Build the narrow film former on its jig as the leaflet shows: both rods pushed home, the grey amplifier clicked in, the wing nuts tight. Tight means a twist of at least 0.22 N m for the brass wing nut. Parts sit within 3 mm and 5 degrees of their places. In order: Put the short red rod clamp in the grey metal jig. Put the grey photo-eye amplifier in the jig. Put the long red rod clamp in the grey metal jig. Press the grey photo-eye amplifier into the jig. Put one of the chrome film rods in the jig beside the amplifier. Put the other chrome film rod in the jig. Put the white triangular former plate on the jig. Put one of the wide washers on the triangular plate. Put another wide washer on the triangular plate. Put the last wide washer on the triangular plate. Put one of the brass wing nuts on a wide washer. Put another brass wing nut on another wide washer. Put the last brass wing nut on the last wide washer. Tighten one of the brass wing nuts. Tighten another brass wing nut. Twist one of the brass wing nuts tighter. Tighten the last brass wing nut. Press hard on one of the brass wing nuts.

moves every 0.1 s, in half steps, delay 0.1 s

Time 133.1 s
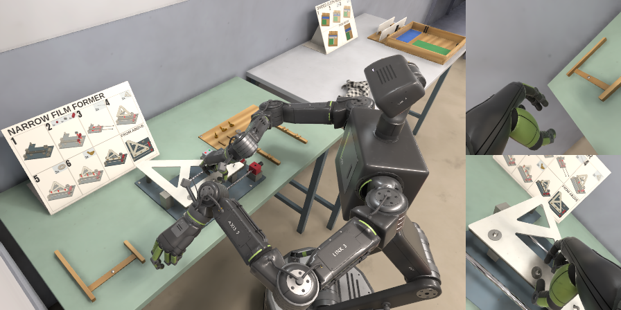C542 R492720476492600500418494557018t517524607i517569608m506544569r490541562l478540555e547689529 L463712382489598485580518557043t515482624i524425626m506424625r490460566l479461559e539680346

R529456580498502534500m500499505r500499504l500499504e542494589
R533462593498502534500m500500504r500500502l501499503e555496596
R536470598501504528500r500500502l500500502e563492596
R537480604503504520500l500500501
R534486604504504510500m500500501l500500501
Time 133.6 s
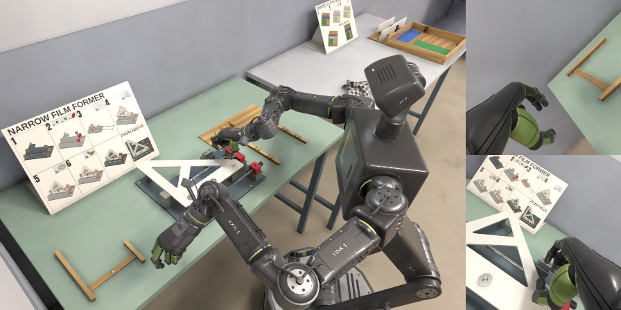C542 R500712502467594501424473559016t517525607i517569608m506544573r491540565l478539559e562687554 L463711382488598485580518557043t515482624i524425626m506424625r490460566l479461559e539680346

R532494608506504503500
R532496605508504500500
R532498605510504498500e586474563
R531500604508504497500
R531506601506504494500
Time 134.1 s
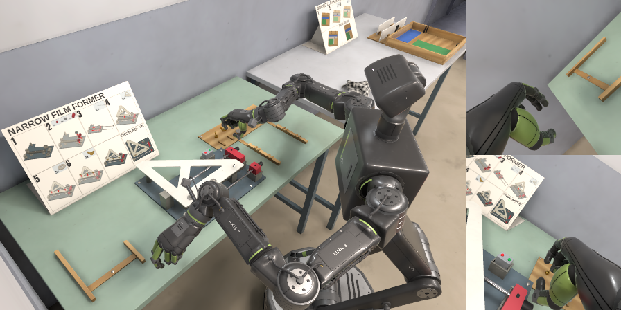C542 R508712531468594509426470560016t517525607i517569608m506544574r491540565l479539560e585683572 L463711382488598485580518557043t515482624i524425626m506424625r490460566l479461559e539680346

R529516597503504491500
R528528593501504487500
R523540583498504484500
R519550576494502480500
R516556568491502478500
